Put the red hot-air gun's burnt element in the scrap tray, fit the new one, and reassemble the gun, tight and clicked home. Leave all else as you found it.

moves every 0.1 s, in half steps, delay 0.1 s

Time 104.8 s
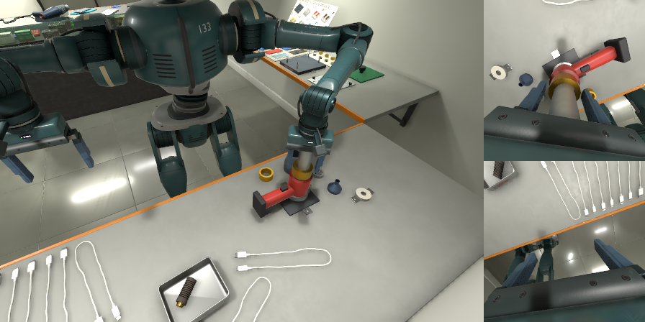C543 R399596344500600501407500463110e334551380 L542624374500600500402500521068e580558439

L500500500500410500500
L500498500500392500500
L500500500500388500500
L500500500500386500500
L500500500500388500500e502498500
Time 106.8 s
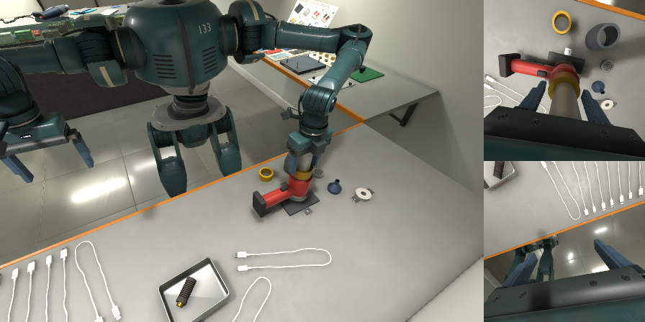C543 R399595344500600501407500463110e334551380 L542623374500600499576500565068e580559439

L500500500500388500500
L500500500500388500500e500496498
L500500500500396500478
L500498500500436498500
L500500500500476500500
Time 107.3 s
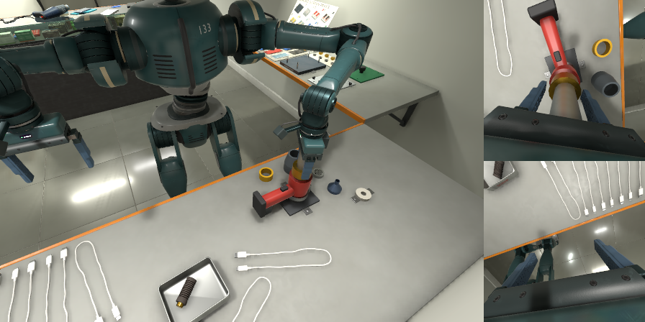C543 R399596344500600501407500463110e334552380 L542623374500600499493501600063e580559439

L500500498500496500500
hold
hold
L498500498500548500500
L498500498500596500500
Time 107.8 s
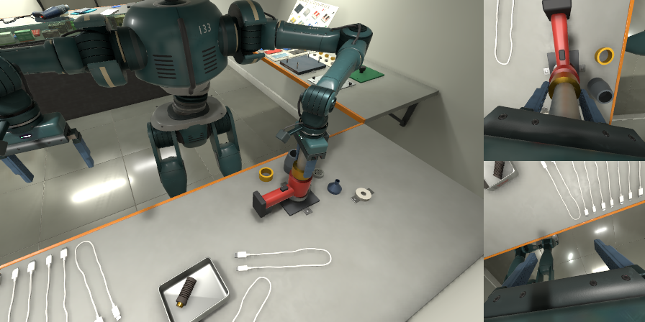C543 R399596344500600501407500463110e334552380 L542623374500600500496500600057e580559439

L498500498500612502500
L498500500500614502500
L500500500500614500500e500492498
L500500500500614500500
L500500500500612500500
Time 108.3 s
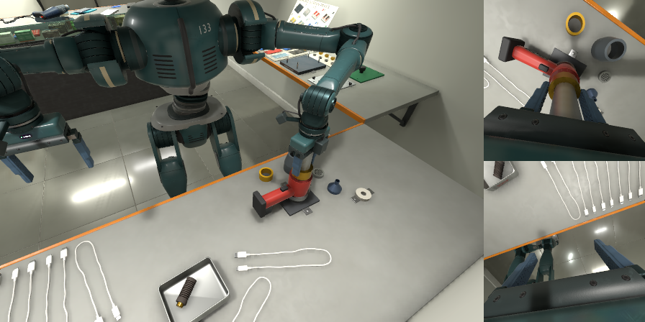C543 R399595344500600501407500463110e334552380 L542623374500600500579500561057e580559439

L500500500500614500500
L500500500500612500500
L500500500502612500500
L500500500502612500500e500494496
L502500500500612502500
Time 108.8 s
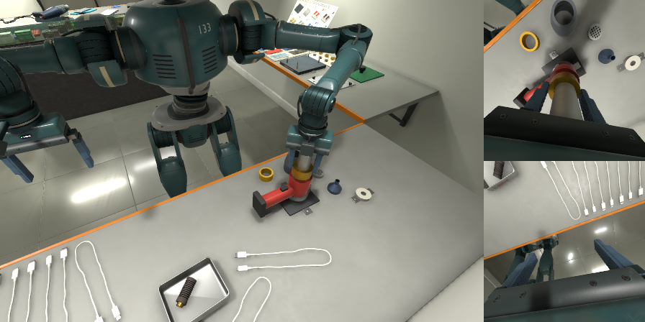C543 R399596344500600501407500463110e334552380 L542624374500600500592500460057e580559439

L502500500500612502500
L502500500502612502500
L502500500502614500500e502496498
L502500500502614500500
L502500500502612500500
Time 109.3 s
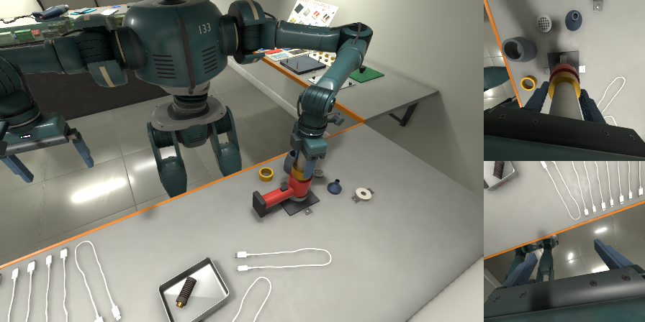C543 R399596344500600501407500463110e334551380 L542624374500600499499499400057e580558439

L502500498502610500500
L502500498502612500500e500496496
L502500498502614500500
L502500498500614500500
L502500498500614500500
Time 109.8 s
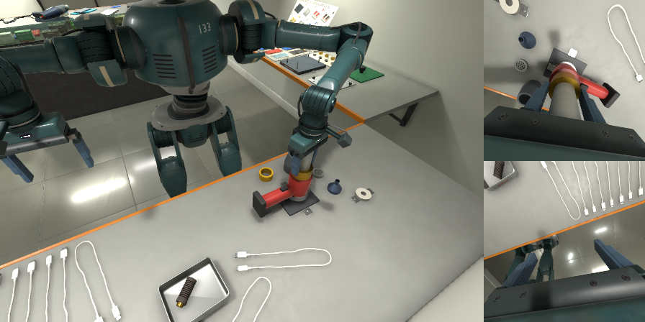C543 R399596344500600501407500463110e334551380 L542624374499600500412499452057e580558439

L502500498500612500500e500494496
L502500496500604500511
L500500496500566500500
L500500500500524500500
hold
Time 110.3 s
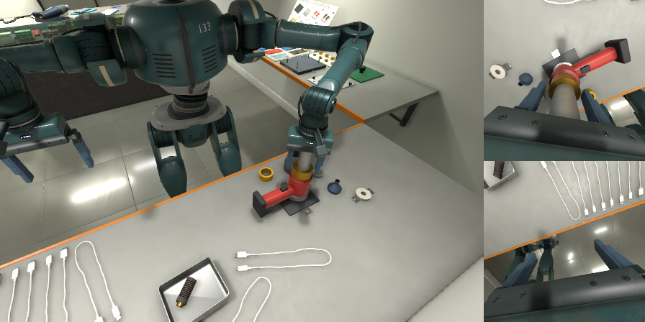C543 R399596344500600501407500463110e334551380 L542624374500600500402500522068e580558439

L500500500500492500500
L500500500500452500500
L500500500500410500500
L500500500500392500500e502498500
L500500500500386498500
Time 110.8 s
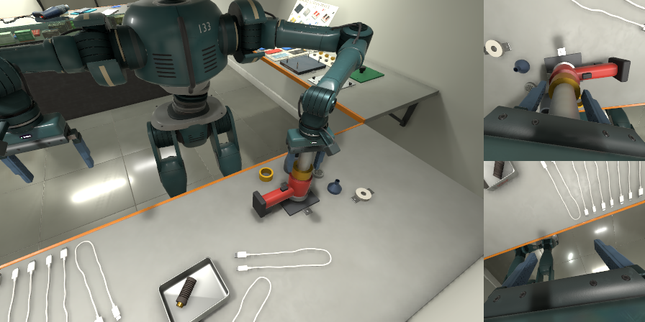C543 R399596344500600501407500463110e334551380 L542624374500600500403500477068e580558439

L500500500500388498500
L500500500500386500500
L500500500498386500500e502498500
L500500500500388500500
L500498500500388500500
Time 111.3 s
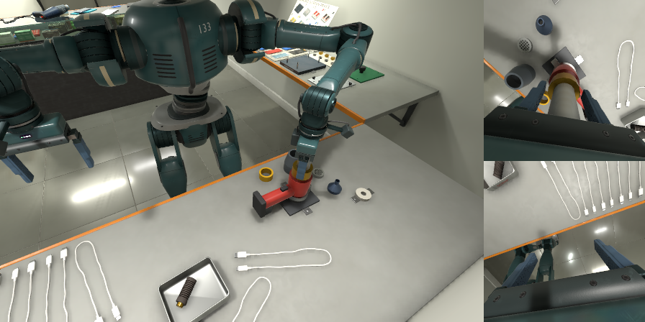C543 R399596344500600501407500463110e334551380 L542624374500600500483500401068e580558439

L500500500500386498500
L500500500500388498500e502498500
L500500500500388500500
L500500500498388500500
L500500500500386500500
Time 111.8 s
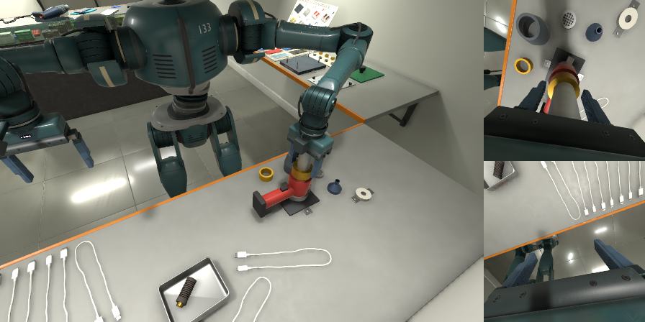C543 R399596344500600501407500463110e334551380 L542624374500600500578500438068e580559439

L500500500500388500500e500496498
L500500500500388498500
L500498500500386498500
L500500500500388500500
L500500500500388500500
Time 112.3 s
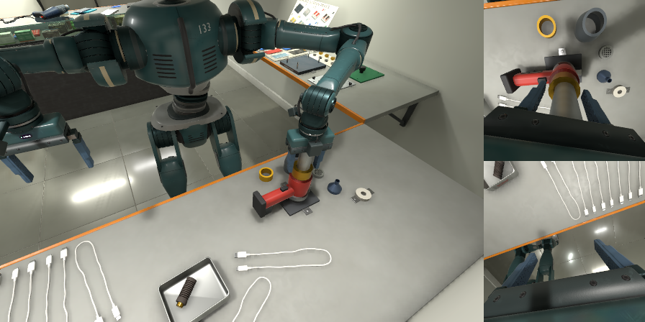C543 R399596344500600501407500463110e334551380 L542623374500600500592500539068e580559439

L500500500500388498500e500498498
L500500500500388498500
L500498500500388500500
L500500500500388500500
L500500500500394500478e500500500
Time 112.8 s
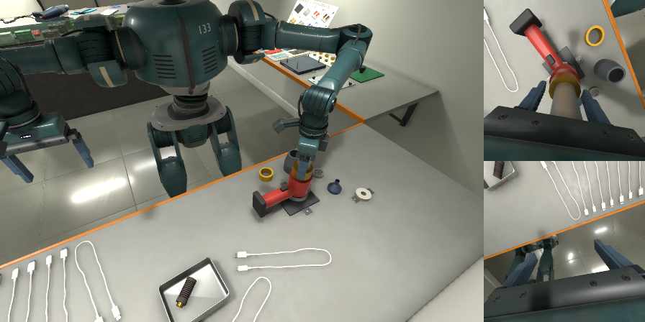C543 R399596344500600501407500463110e334552380 L542623374500600500512500599068e580560439

L500500500500432500500
hold
hold
hold
hold
L500500498500548500500
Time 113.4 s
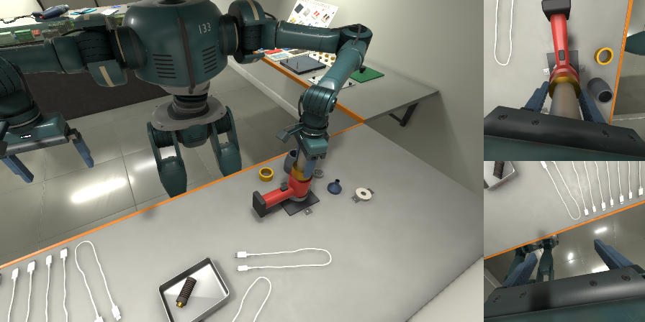C543 R399596344500600501407500463110e334551380 L542623374499600500482500598057e580559439

L500500498500594500500
L500500498500612500500e500496498
L500500498500614500500
L500500500500612500500
L500500500500612502500
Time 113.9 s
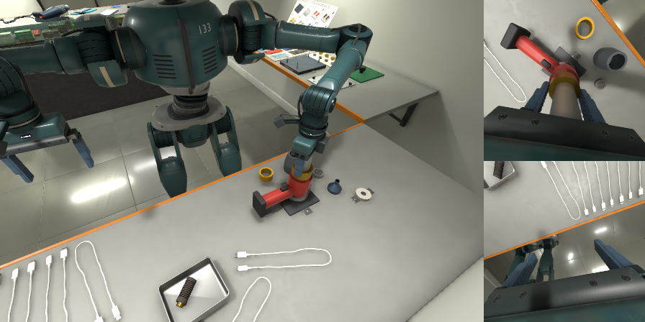C543 R399596344500600501407500463110e334552380 L542623374500600500564500577057e580559439

L500500500500614502500e502492500
L500500500500614502500
L500500500500614502500
L500500500500612502500
L500500500500614502500
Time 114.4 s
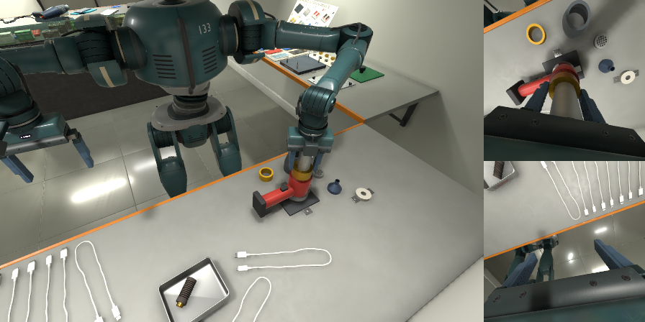C543 R399596344500600501407500463110e334552380 L542623374500600500598500481057e580558439

L500500500500612502500e502496500
L502500500500612502500
L502500500500612502500
L502500500502614502500
L502500500502612500500
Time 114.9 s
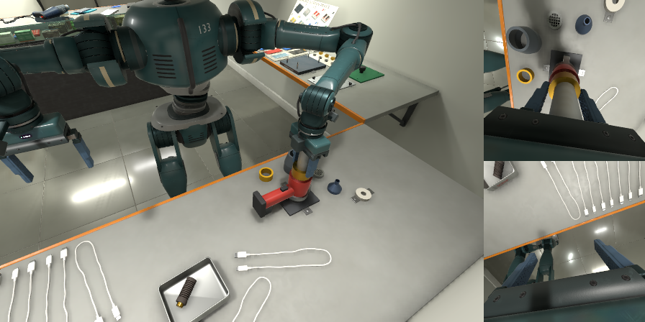C543 R399596344500600501407500463110e334551380 L542624374500600499521499402057e580558439

L502500498502612500500e502496498
L502500498502614500500
L502502498502614500500
L500502498500612500500e502496498
L500502498500612500500
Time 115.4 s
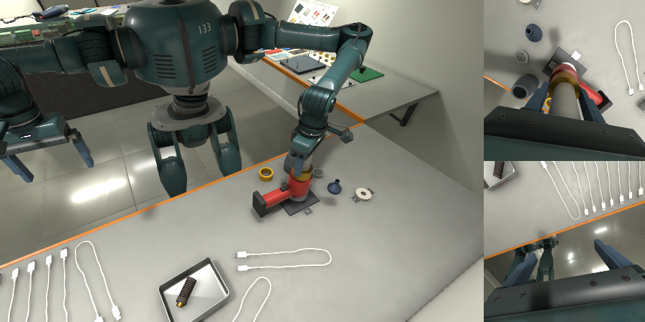C543 R399596344500600501407500463110e334551380 L542624374500600500432500427057e580558439

L500502498500612500500
L500502498500614500500
L500502498500606500511
L500500500500566500500
hold
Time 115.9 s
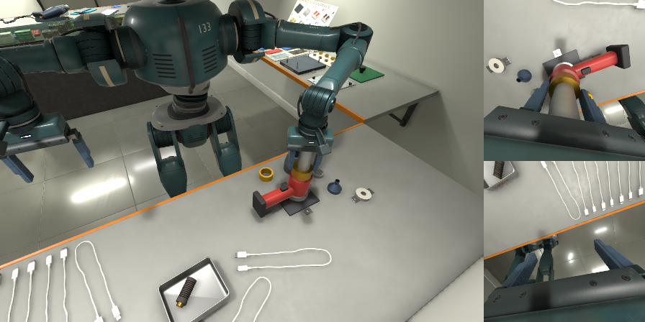C543 R399596344500600501407500463110e334551380 L542624374500600499402500517063e580558439

L500500500
L500500500500492500500
L500500500500454500500e500494496
L500500500500410500500
L500500500500390500500
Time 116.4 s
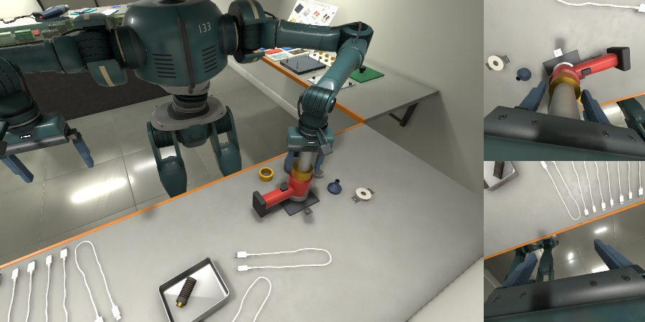C543 R399595344500600501407500463110e334551380 L542624374500600500401500487068e580558439

L500500500500388500500
L500500500500386500500e500498498
L500500500500388500500
L500500500500388500500
L500500500500386500500
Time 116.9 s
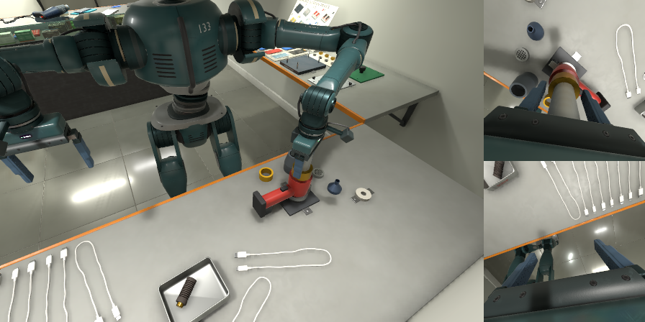C543 R399596344500600501407500463110e334551380 L542624374500600500463500407068e580558439

L500500500500388498500e500498498
L500500500500388498500
L500498500500388500500
L500500500500388500500
L500500500498386498500e502498502
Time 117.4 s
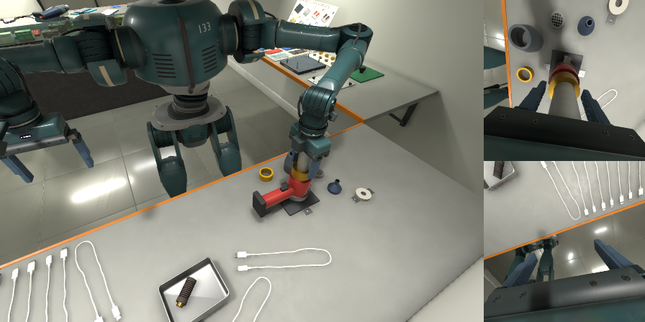C543 R399596344500600501407500463110e334551380 L542624374500600500555500416068e580558439

L500500500500388498500
L500498500500388500500
L500500500500386500500e500498498
L500500500500386500500
L500500500498390498500
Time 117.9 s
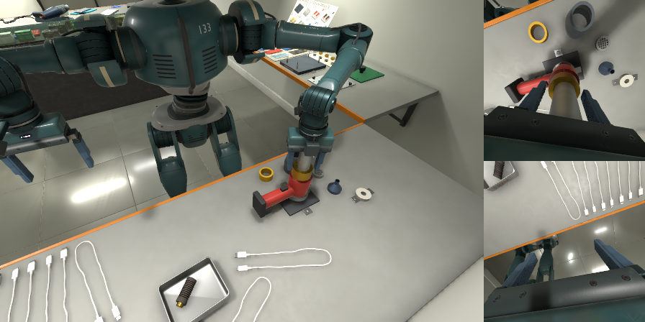C543 R399596344500600501407500463110e334551380 L542623374500600500598500518068e580558439

L500500500500388498500
L500500500500386500500
L500500500500388500500e500496498
L500500500500386500500
L500498500500388500500
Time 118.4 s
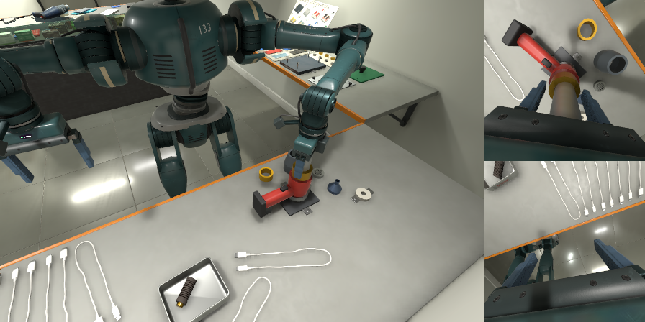C543 R399596344500600501407500463110e334552380 L542623374500600500542500591068e580559439

L500500500500396498478
L500500500500434498500
L500500500500476500500
hold
hold
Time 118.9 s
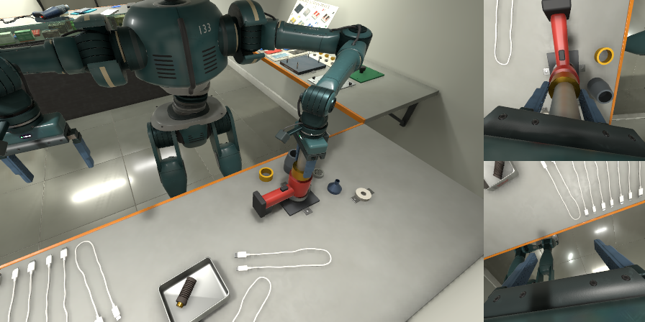C543 R399596344500600501407500463110e334552380 L542623374500600500482500598058e580559439

hold
L500500498500550500500
L500500498500598500500e500494498
L500500498500618502500
L500500498500618502500
L500500498500616500500
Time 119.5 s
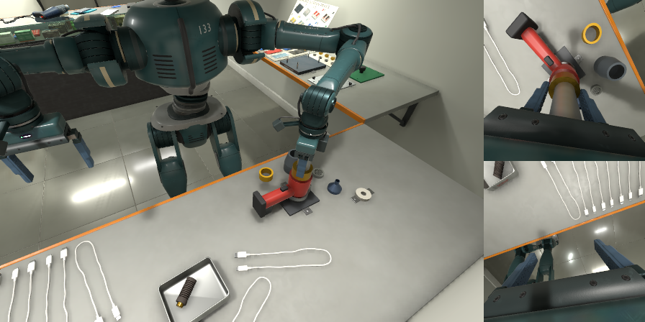C543 R399596344500600501407500463110e334552380 L542623374500600500549500587058e580559439

L500500498500618500500e502492500
L500500498500618500500
L500500500500616502500
L500500500500618502500
L500500500500618502500
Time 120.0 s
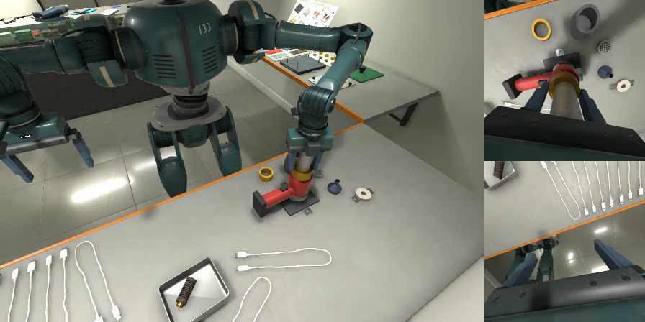C543 R399596344500600501407500463110e334552380 L542624374500600500600500495058e580558439

L500500500500616502500e502496502
L500500500500616502500
L500500500502618502500
L502500498502618502500
L502500498502618502500e500498496
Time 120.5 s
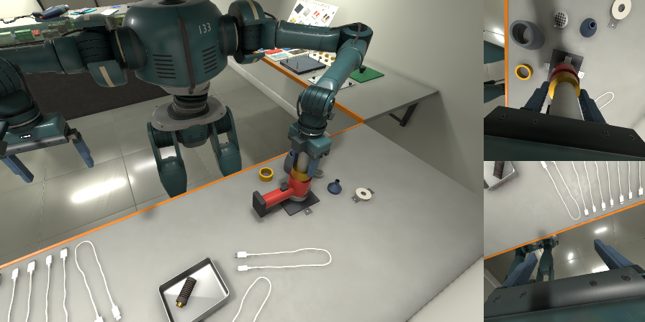C543 R399596344500600501407500463110e334551380 L542624374500600499530499405058e580559439

L502500498502618502500
L502500498502618500500
L502500498502612500500
L502500498502588498500e500494494
L502500498502562498500
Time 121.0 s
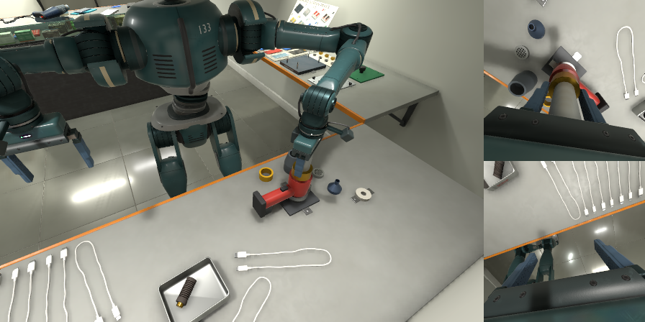C543 R399595344500600501407500463110e334551380 L542624374499600499435499424058e580558439

L502500498500540498500
L502500498500530498500
L502500498500528498500
L502500498500528498500
L502500498500522498500
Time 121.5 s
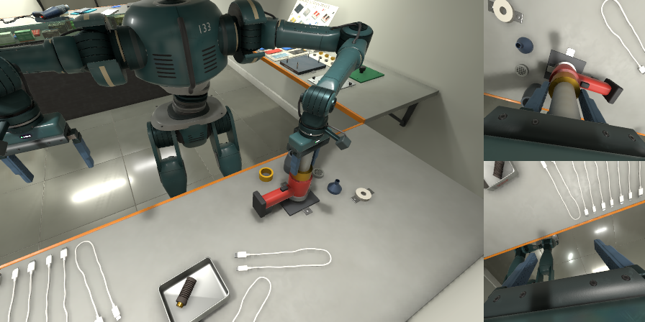C543 R399596344500600501407500463110e334551380 L542624374499600499415499447058e580558439

L500500500500494500500
hold
hold
hold
hold
L500500500500518500500
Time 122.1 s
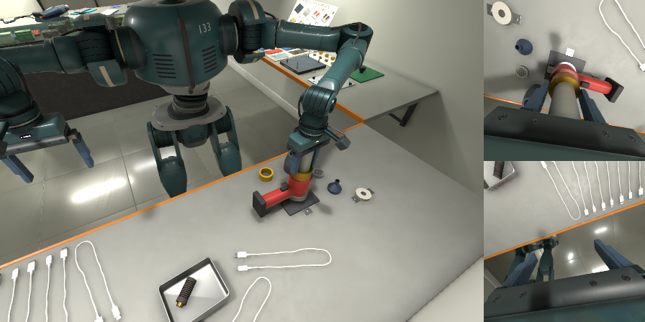C543 R399596344500600501407500463110e334551380 L542624374499600499416499446058e580558439

L500500500502534498500
L500500500502528498500
hold
hold
L500500500500510500500
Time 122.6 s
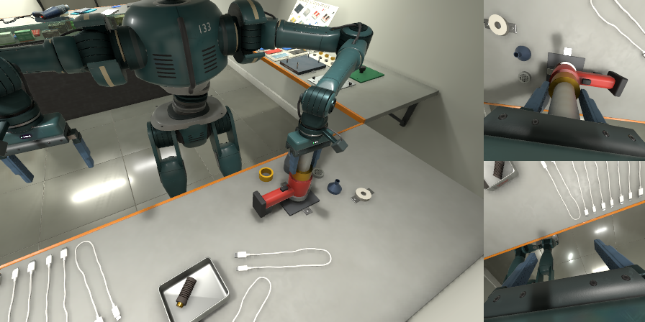C543 R399596344500600501407500463110e334551380 L542624374500600500409500459058e580558439

L500500500500514500500
L500500500500510500500
hold
hold
L500500500500502500513
hold
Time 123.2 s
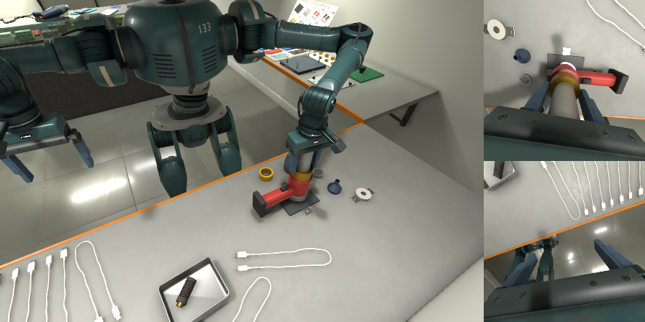C543 R399596344500600501407500463110e334551380 L542624374500600500407500464057e580558439

hold
hold
L500490500
L500472500500496500500
L500450500500494500500
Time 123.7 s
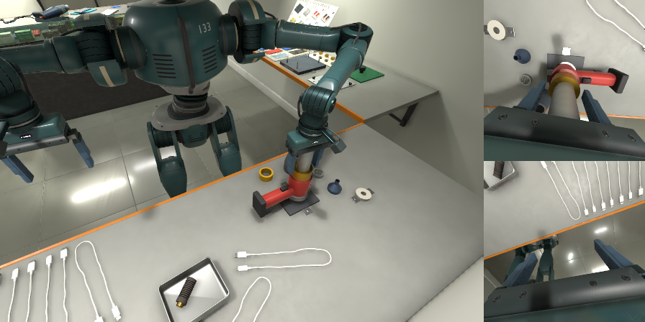C543 R399596344500600501407500463110e334551380 L542622374500600500406500465070e580557439

L500432500500494500500
L500422500500494500500
L500418498500492500500e498462502
L500414504500492500513
L500406512500494500500
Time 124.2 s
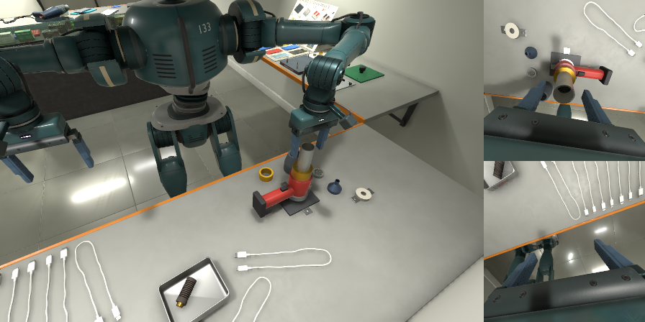C543 R399596344500600501407500463110e334551380 L542602374500600500409500458071e580549440

L502410532500494500500
L506424556500492500500
L508458578500492500500
L508502588502494500500
L506542582502494500500
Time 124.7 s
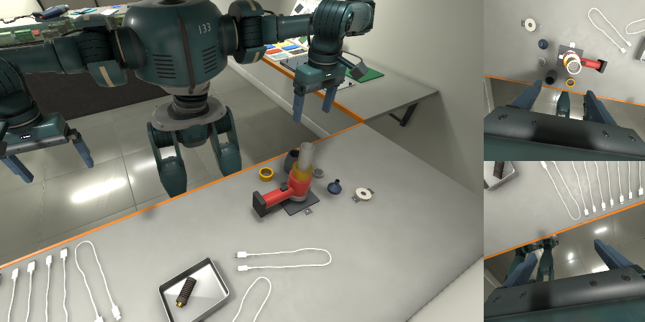C543 R399596344500600501407500463110e334551380 L543584388500600499412500453083e582546454

L504570570502494500500
L504588556502492500500
L504596542500492500500
L502598532500494500500e500526540
L500598524500494500500e498518526
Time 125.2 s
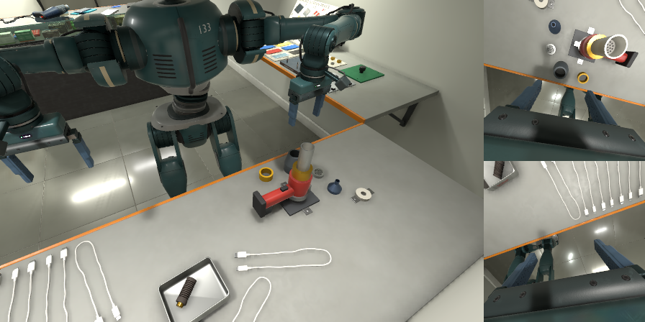C543 R399596344500600501407500463110e334551380 L544603403500600500415500447083e583554468

L500600516500494500500
L502602512500494500500
L502592508500492500500
L500574504500492500500
L500550502
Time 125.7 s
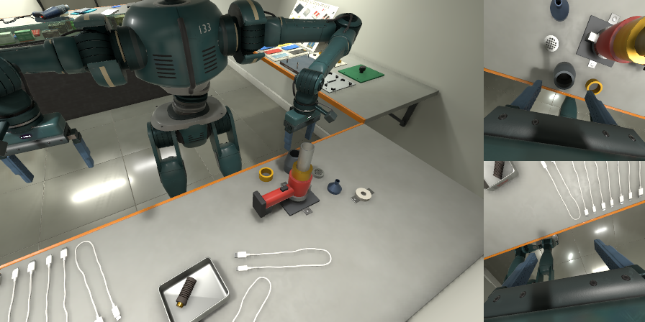C543 R399596344500600501407500463110e334551380 L545632407500600500419500441083e583561470

L500522500
L500506500
hold
L500500500
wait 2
L500532500
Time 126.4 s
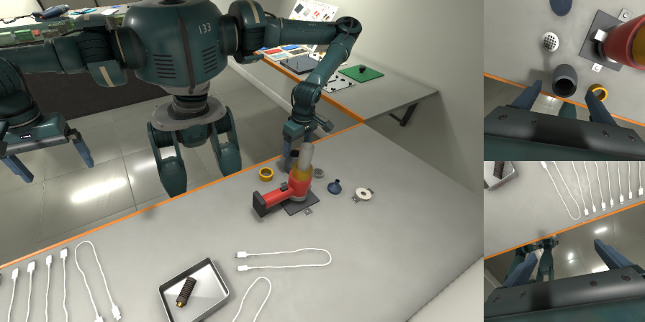C543 R399596344500600501407500463110e334551380 L545637407500600500420500441083e583562469

L500562500500498502500
L502570500
L502558502
L500534502
L500510500
